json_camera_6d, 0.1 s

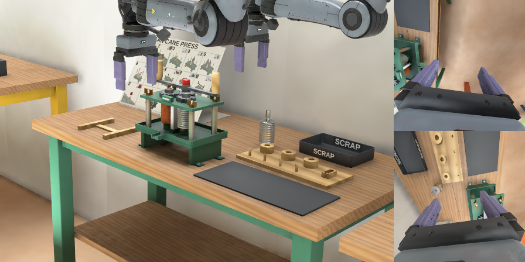R 159 -194 1930, -2 96 29, -70 20 -69, 94. L -156 -126 1690, -2 96 29, -70 20 -69, 94. Camera 673, 2 -96 -29
{"right": {"position": [0.159, -0.194, 1.930], "rotation": [0.713, 0.221, -0.666, -0.701, 0.195, -0.686], "gripper": 0.094}, "left": {"position": [-0.156, -0.126, 1.690], "rotation": [0.713, 0.220, -0.665, -0.701, 0.196, -0.686], "gripper": 0.094}}

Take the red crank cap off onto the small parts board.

{"right": {"position": [0.144, -0.193, 1.949], "rotation": [0.713, 0.224, -0.665, -0.701, 0.203, -0.683], "gripper": 0.094}, "left": {"position": [-0.156, -0.127, 1.690], "rotation": [0.713, 0.221, -0.665, -0.700, 0.196, -0.686], "gripper": 0.094}}
